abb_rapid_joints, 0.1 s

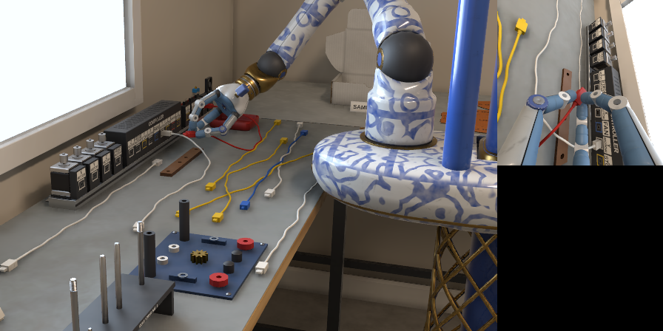R joints 68 53 44 122 -117 -30 92, 521 -26 88, 54 68 -50, 84 -36 42, 11, tips 0 -15 145, 8 5 143, -12 10 146. Torso joints 584. Base. Camera -40 1513 527, 26 -92 -31, -96 -28 2
MoveAbsJ [68.3,52.8,44.1,121.6,-116.8,-29.6,91.9], vmax, fine, tool0;
g_MoveTo 10.8;
Set_thumb [0.0,-15.1,145.5];
Set_index [8.3,4.9,143.1];
Set_middle [-11.5,10.5,145.7];
Set_torso [584.3];
Set_base [0.0,0.0,0.0];

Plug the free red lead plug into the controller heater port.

MoveAbsJ [76.2,55.3,49.8,125.1,-105.4,-21.4,82.9], vmax, fine, tool0;
g_MoveTo 0.0;
Set_thumb [0.0,-10.7,143.6];
Set_index [8.0,4.7,142.9];
Set_middle [-7.1,5.1,142.9];
Set_base [-0.1,0.0,0.0];
